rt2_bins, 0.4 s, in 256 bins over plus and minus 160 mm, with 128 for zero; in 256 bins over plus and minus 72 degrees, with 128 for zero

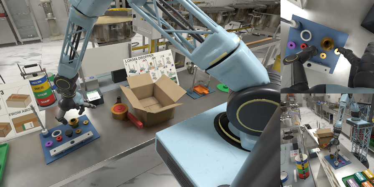R 661 457 894, 26 12 -96, 42 -91 0, 70, tips 0 -48 175, 30 123 158, 0 46 178, -30 125 157. Camera -86 406 1470, 74 -37 -56, -46 -89 -3

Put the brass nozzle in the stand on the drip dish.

0 135 131 103 128 128 128 137 128 128 128 128 128 128 128 128 128 128 128 128
